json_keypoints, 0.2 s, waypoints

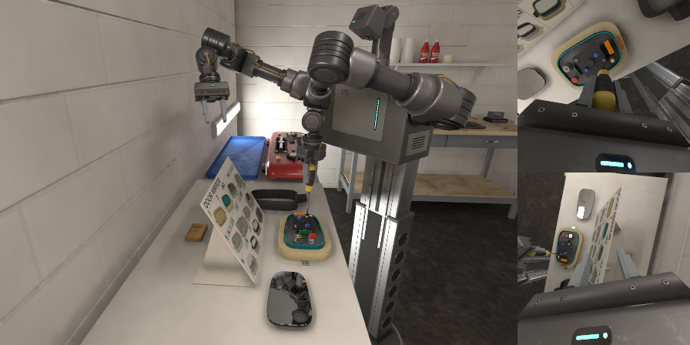R 552 -229 439, 13 51 -85, 97 -26 0, 46. L 274 -64 223, 1 0 -100, -99 -15 -1, 29. Base. Camera 987 677 625, -52 -78 -35, -83 55 0
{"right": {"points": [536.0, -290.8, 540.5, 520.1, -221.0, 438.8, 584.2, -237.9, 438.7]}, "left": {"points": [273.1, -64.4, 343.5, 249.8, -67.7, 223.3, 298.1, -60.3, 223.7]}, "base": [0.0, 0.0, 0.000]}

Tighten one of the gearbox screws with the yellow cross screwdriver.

{"right": {"points": [536.0, -290.6, 540.3, 520.2, -220.7, 438.5, 584.3, -237.7, 438.5]}, "left": {"points": [273.8, -64.0, 343.3, 266.6, -70.7, 223.3, 281.8, -57.7, 223.3]}, "base": [-0.2, 0.0, 0.000]}
